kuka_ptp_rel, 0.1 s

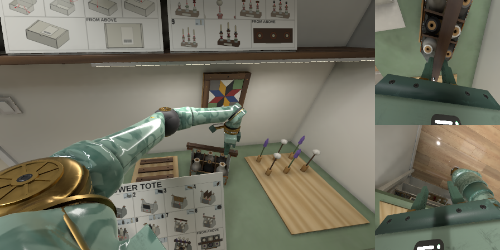R joints 70 96 -75 123 -124 97 -87, 312 -454 1041, 1 -2 -100, -100 8 -1, 48. L joints 82 27 -84 58 -132 103 -61, 590 234 991, -1 1 -100, 87 49 0, 21. Torso joints 409. Base. Head 42 34. Camera 109 59 1464, 61 56 -56, 67 -74 0

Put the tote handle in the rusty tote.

R: PTP_REL {A1 -0.01, A2 -0.01, A3 -0.01, A4 -0.05, A5 0.01, A6 -0.02, A7 -0.03}
R: GRIP(48.8)
L: PTP_REL {A1 -0.08, A2 -0.03, A3 -0.01, A4 0.03, A5 -0.02, A6 -0.07, A7 0.11}
L: GRIP(11.3)
